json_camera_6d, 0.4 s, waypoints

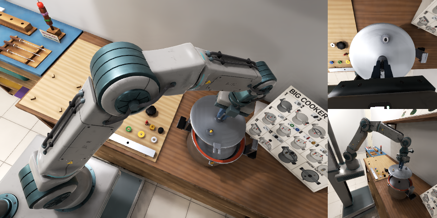R 216 23 665, -12 46 88, 94 34 -5, 9. Base. Camera 1626, 11 -45 -88
{"arm": {"position": [0.216, 0.023, 0.665], "rotation": [0.328, -0.819, 0.471, 0.937, 0.345, -0.053], "gripper": 0.009}, "base": [0.000, 0.000, 0.000]}

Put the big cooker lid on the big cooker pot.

{"arm": {"position": [0.240, 0.072, 0.686], "rotation": [0.479, -0.751, 0.456, 0.871, 0.473, -0.136], "gripper": 0.000}, "base": [0.000, 0.000, 0.000]}
